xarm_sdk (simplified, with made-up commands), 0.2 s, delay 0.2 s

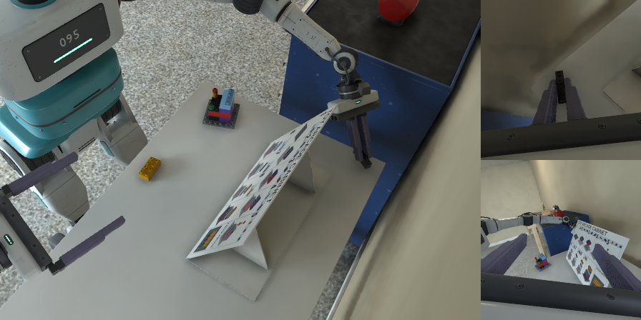R 457 -198 1127, 11 99 -7, 92 -13 -37, 128. L 707 432 810, 60 -28 -75, -42 -91 0, 15. Base. Camera 900 -369 1824, -35 46 -82, 76 65 4
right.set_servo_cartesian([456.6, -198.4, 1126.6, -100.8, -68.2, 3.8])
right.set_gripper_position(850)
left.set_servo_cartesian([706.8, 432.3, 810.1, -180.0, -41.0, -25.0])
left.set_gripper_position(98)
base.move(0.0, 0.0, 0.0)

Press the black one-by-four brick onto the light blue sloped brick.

right.set_servo_cartesian([456.5, -198.4, 1126.7, -100.8, -68.2, 3.8])
left.set_servo_cartesian([686.7, 426.9, 844.3, -179.9, -41.1, -26.7])
left.set_gripper_position(0)
base.move(0.2, 0.0, 0.0)
